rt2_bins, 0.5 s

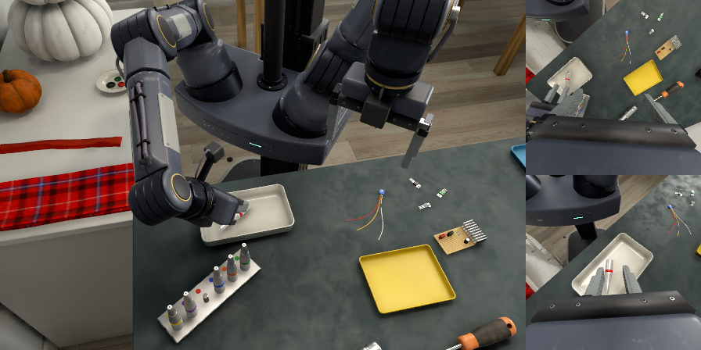R 431 154 934, -64 13 -76, 8 99 10, 33. L 351 358 1126, 0 0 -100, 0 100 0, 110. Camera 803 413 1573, -56 -29 -78, -47 88 1

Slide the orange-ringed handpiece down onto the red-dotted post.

0 147 137 147 148 71 170 208 128 128 128 128 128 128 0
